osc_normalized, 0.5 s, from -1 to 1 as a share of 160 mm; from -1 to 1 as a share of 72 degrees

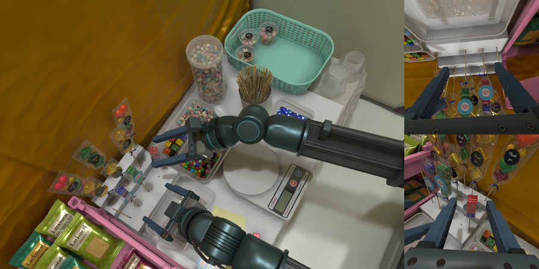R 900 111 167, 74 53 -42, 57 -82 -2, 51. L 843 207 116, 77 0 -64, 0 100 0, 80. Camera 604 232 843, 31 -28 -91, -84 -53 -12

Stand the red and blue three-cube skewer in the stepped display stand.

[-0.174, -0.122, 0.002, 0.000, 0.000, 0.000, -0.28, -0.104, -0.002, -0.001, 0.000, 0.000, 0.000, -1.00]
